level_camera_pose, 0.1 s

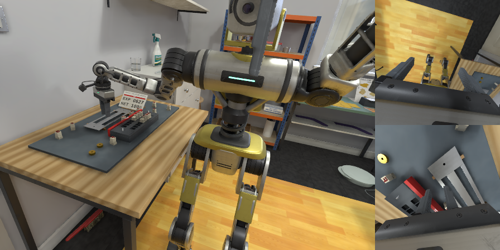R -358 395 875, 1 100 0, -74 1 67, 30. L 137 28 208, 0 100 0, -95 0 31, 110. Base. Camera 491, 4 43 90, 100 -9 0
R410599469501600500426501567030 L534507302500600500405500531110 B500500500

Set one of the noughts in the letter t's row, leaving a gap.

R396599465500600500436500577030
